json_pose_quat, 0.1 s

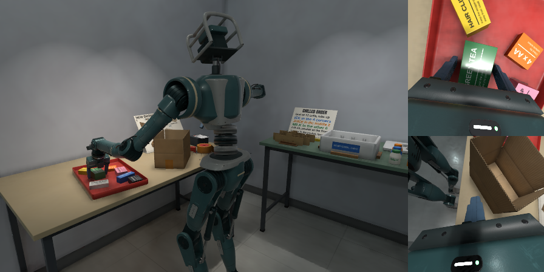R 325 -234 231, 0 67 -74, 94 25 23, 0. L 573 376 21, 37 -4 -93, -13 -99 -1, 81. Base. Camera -714 955 552, 63 -74 -24, -76 -65 0
{"right": {"position": [0.325, -0.234, 0.231], "rotation": [0.204, -0.537, -0.764, -0.294], "gripper": 0.000}, "left": {"position": [0.573, 0.376, 0.021], "rotation": [0.009, 0.980, -0.067, 0.187], "gripper": 0.081}, "base": [0.000, 0.000, 0.000]}

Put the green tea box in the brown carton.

{"left": {"gripper": 0.045}}
